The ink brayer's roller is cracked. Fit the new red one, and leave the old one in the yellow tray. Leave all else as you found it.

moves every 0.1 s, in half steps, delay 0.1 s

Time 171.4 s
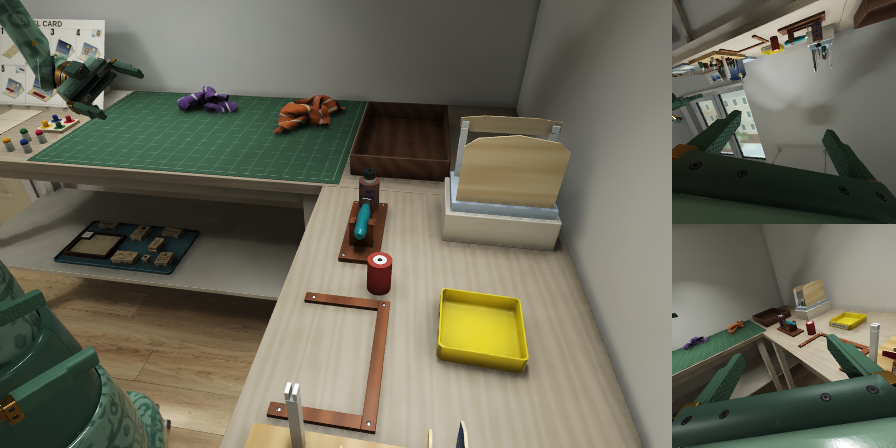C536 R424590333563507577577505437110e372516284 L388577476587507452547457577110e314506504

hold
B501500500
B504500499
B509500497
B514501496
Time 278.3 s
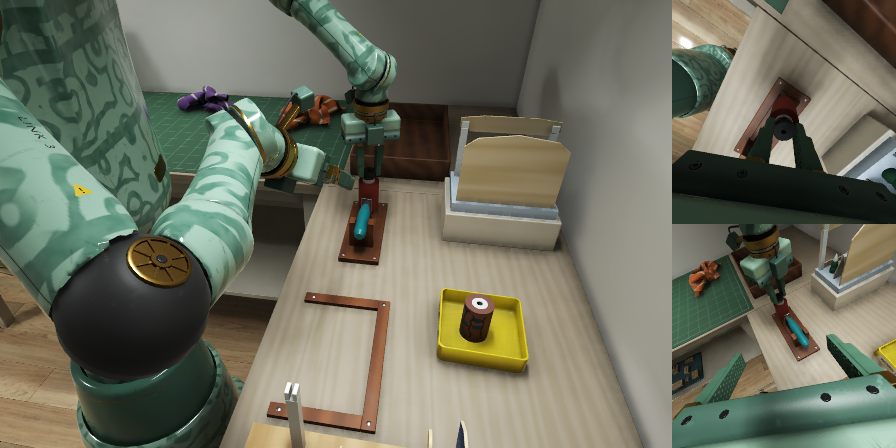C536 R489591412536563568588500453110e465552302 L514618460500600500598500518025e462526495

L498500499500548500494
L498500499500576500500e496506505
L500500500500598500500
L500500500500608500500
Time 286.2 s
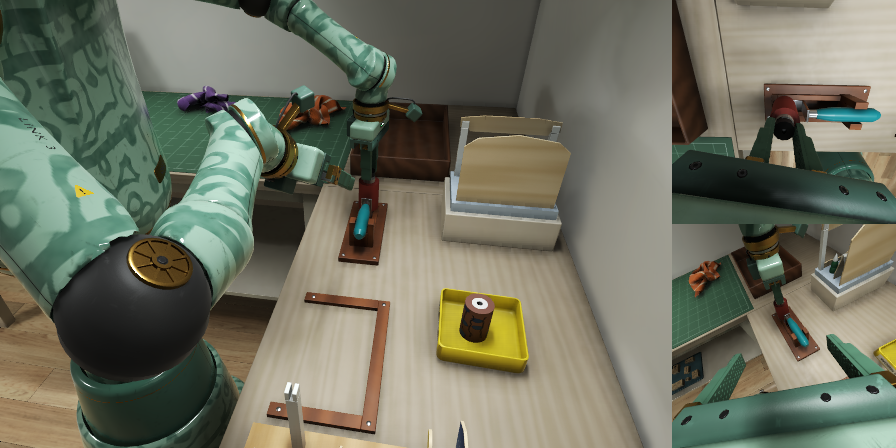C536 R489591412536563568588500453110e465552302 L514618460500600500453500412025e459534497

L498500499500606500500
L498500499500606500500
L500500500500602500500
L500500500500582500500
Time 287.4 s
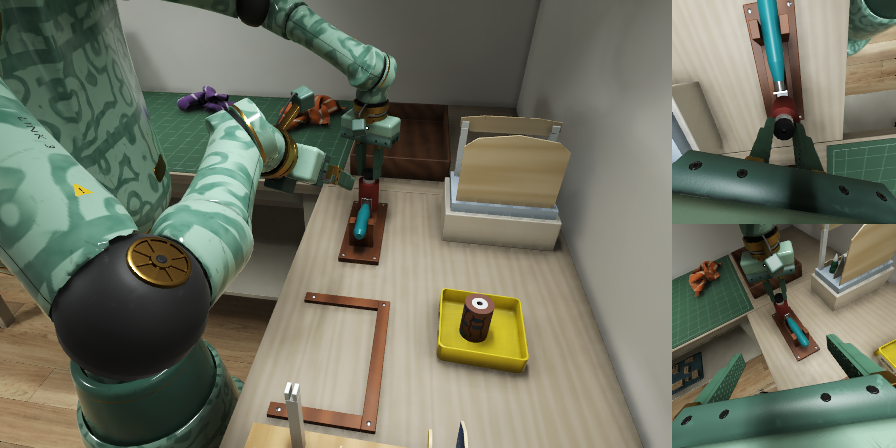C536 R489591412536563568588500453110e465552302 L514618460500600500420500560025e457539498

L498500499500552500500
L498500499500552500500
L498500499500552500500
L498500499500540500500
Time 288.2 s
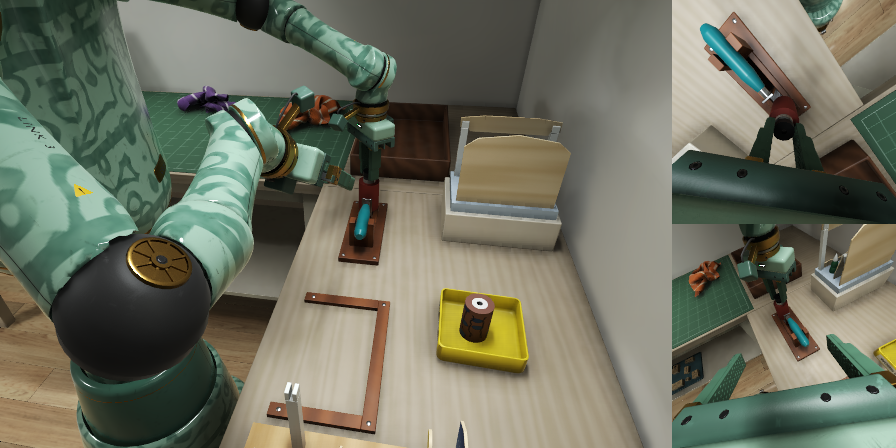C536 R489591412536563568588500453110e465552302 L514618460500600500455500589026e457540498

hold
hold
L500498500500498500525
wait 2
L500500500
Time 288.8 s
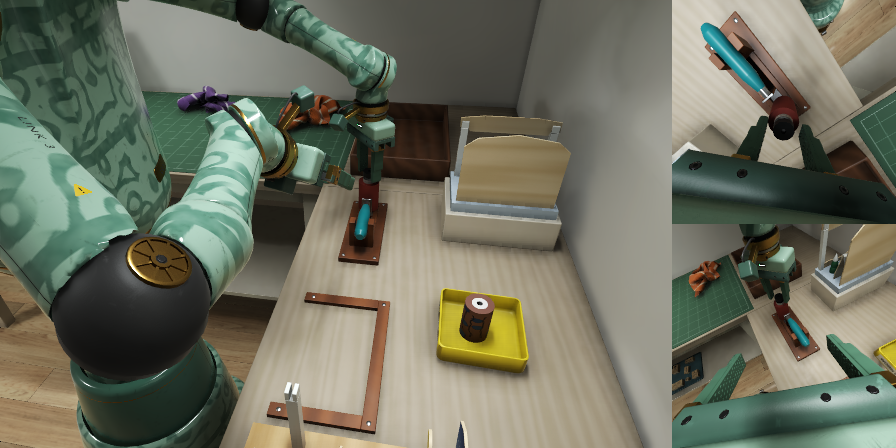C536 R489591412536563568588500453110e465552302 L514618460500600500454500589051e457540498

hold
L499488502
L497470501
L493450510499500493500
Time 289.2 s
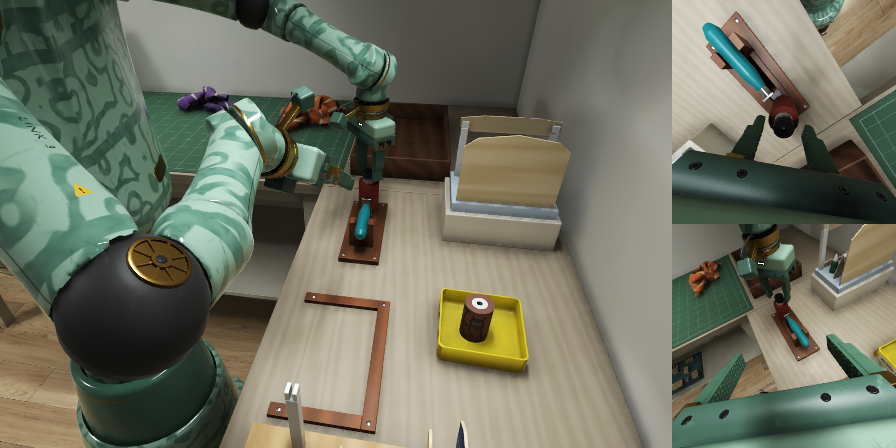C536 R490591412536563568588500453110e465552302 L514615460500600500454500589051e457539499

L484434521498500486540
L473438538497500479540
L465454552496500471540
L460468557496500467519
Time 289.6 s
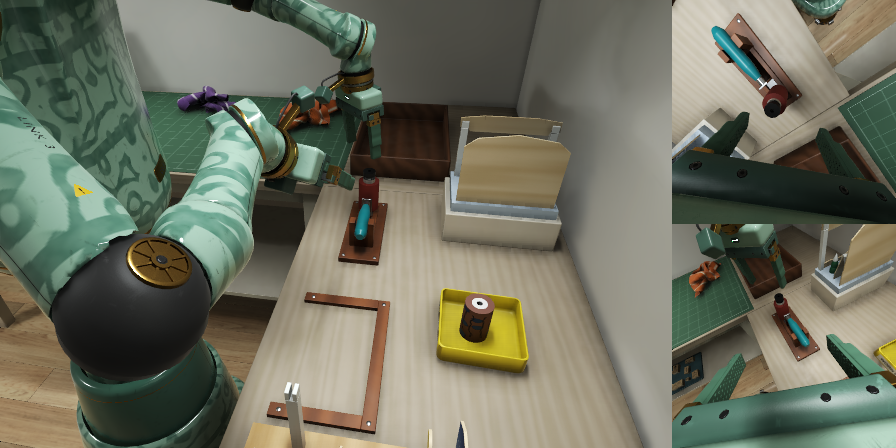C536 R489591412536563568588500453110e465552302 L509603468517599498455509589108e447533515

L458474558496500465500
L457474559495500464500
L459474560494500466500
L459474560496500467500
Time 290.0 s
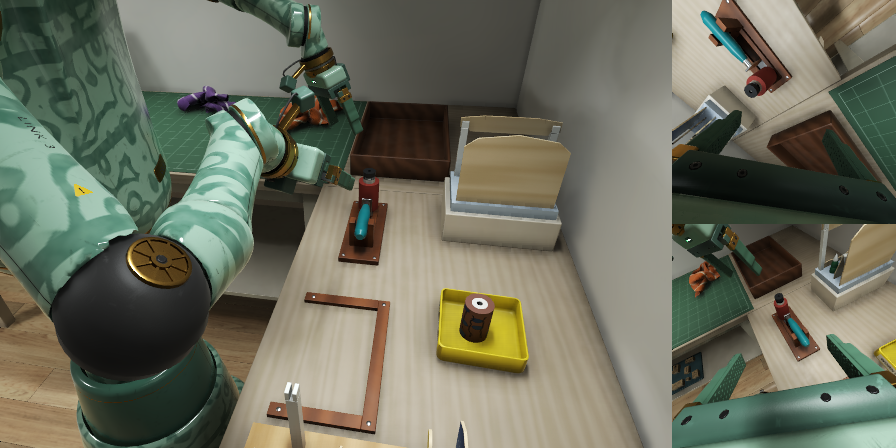C536 R489591412536563568588500453110e465552302 L500597481542590495459524588110e425531532

L460474558496500465500
L459474556495500464500
L459474556494500466500
L465476546496500471500
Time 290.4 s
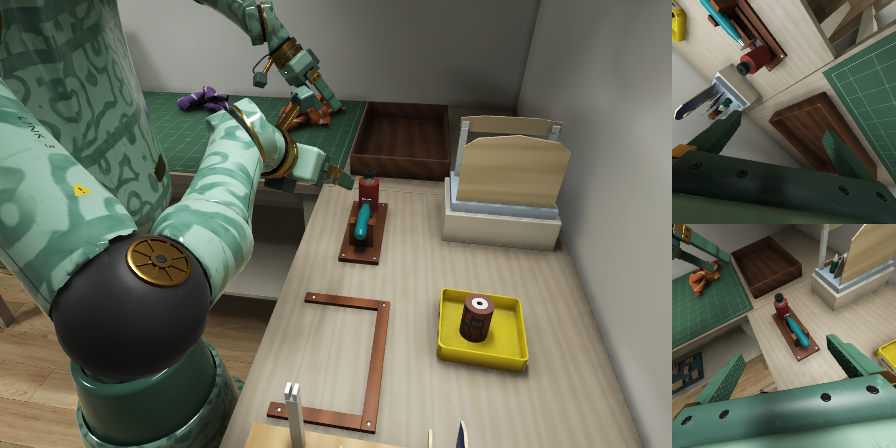C536 R489591412536563568588500453110e465552302 L491591493564576492467537587110e401526540

L477482531499500479500
L488492516
L497498507499500497500
hold
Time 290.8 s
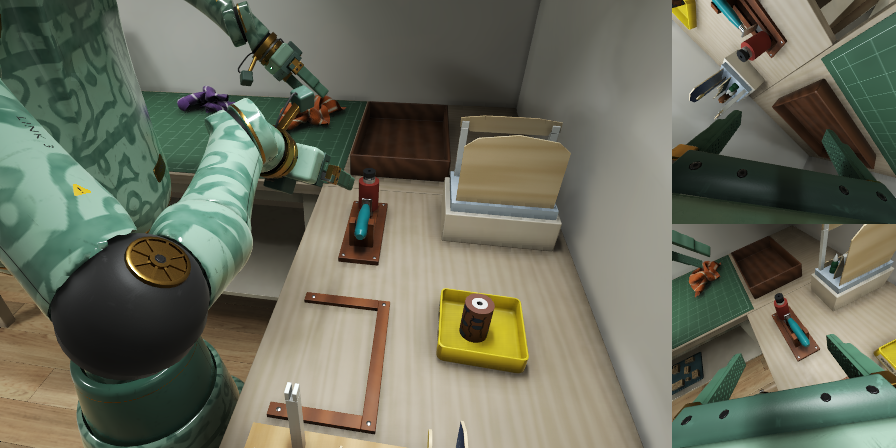C536 R489591412536563568588500453110e465552302 L487589498571569491471541586110e393523541

hold
hold
hold
hold
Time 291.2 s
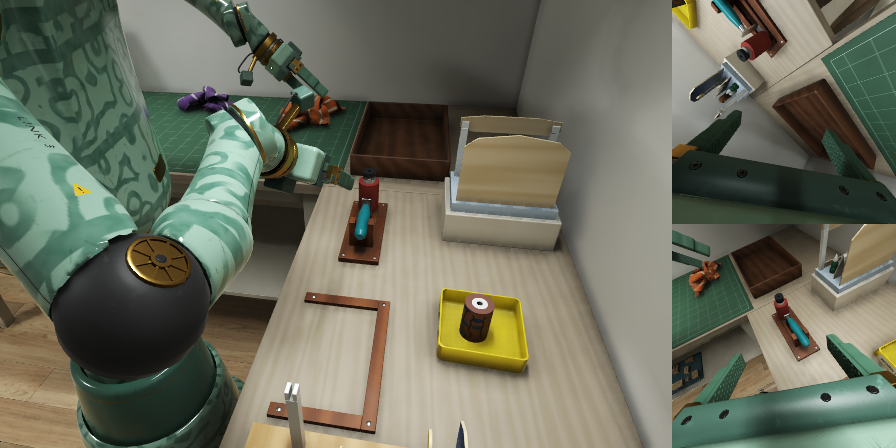C536 R489591412536563568588500453110e465552302 L487589498571569491471541586110e393523540

hold
hold
hold
hold
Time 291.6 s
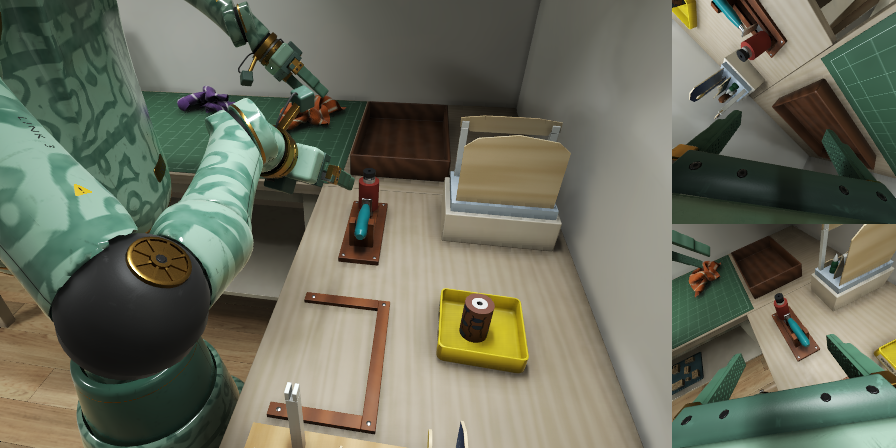C536 R489591412536563568588500453110e465552302 L487589498571570491471541586110e393523541

done
